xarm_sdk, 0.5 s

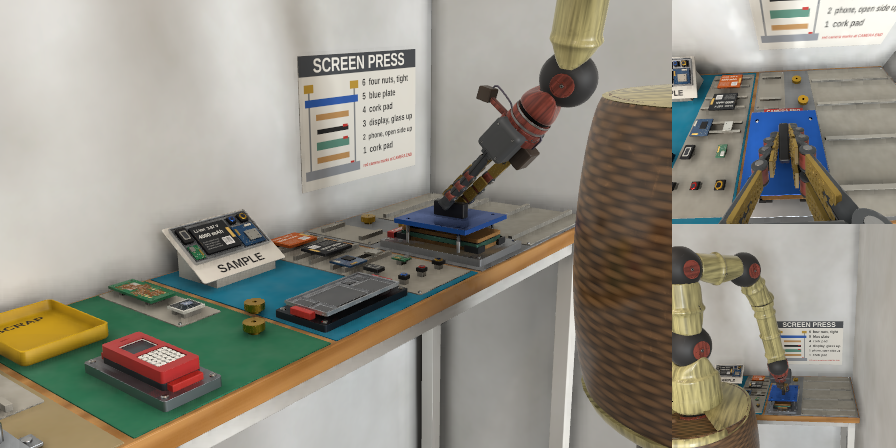R 514 -248 85, 69 -4 -72, -6 -100 0, 15. Base. Camera -94 852 366, 60 -76 -25, -79 -61 -2
arm.set_servo_cartesian([514.5, -247.6, 85.1, -179.7, -43.6, -3.5])
arm.set_gripper_position(99)
base.move(0.0, 0.0, 0.0)

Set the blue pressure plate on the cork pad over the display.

arm.set_servo_cartesian([513.4, -246.8, 72.3, -179.8, -43.7, -3.5])
arm.set_gripper_position(2)
